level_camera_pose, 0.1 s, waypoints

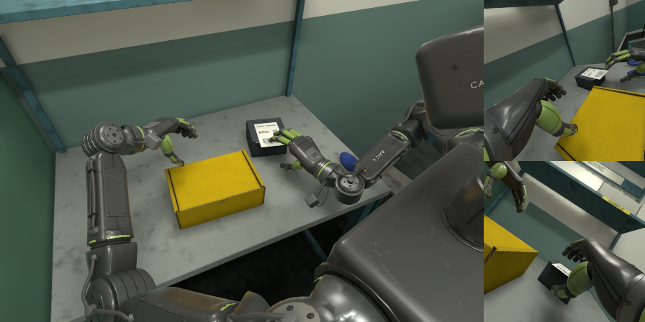R 111 566 599, -53 59 61, -37 -81 45, 70, tips 15 4 124, 21 89 125, 4 89 125, -13 89 122, -27 88 110. L -143 502 547, 43 88 20, -29 34 -90, 69, tips 15 -5 125, 21 -89 125, 4 -89 126, -13 -89 122, -27 -91 108. Base. Camera 657, 0 71 71, 100 -1 0
R528641400447559561463419545070t500500500i500500500m500500500r500500500l500500500 L464625387543588520471534410069t500500500i500500500m500500500r500500500l500500500 B500500500

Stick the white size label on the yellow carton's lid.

R527643402447560560463420547047t500512500i500487500m500487500r500488500l499491500 L464626387543588520472534410070t500501499
